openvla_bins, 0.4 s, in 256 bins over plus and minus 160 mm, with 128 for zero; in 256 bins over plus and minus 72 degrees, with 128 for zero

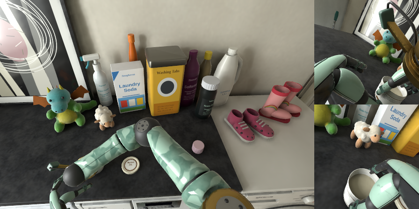R -236 220 599, -32 62 72, 37 -62 69, 58, tips 13 6 105, 18 79 107, 3 74 105. L -265 250 529, 35 -32 88, 93 25 -28, 81, tips 13 10 103, 18 -89 104, 3 -90 105. Camera 600, 0 -75 -67

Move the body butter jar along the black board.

127 131 131 128 128 128 190 127 108 130 128 136 127 128 138 130 128 128 128 128 128 128 255 128 128 128 128 128 128 128 128 128
